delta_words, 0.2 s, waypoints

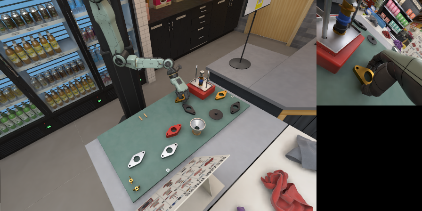R 93 814 849, -5 100 -4, 60 0 -80, 57, tips 20 18 148, 30 94 150, 8 93 150, -13 49 80. Base. Camera 1685, -7 72 69, 100 10 0

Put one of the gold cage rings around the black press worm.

R right 0 tipaway 0 close 2t500498500i500494500m500495500r500500500 B500500500
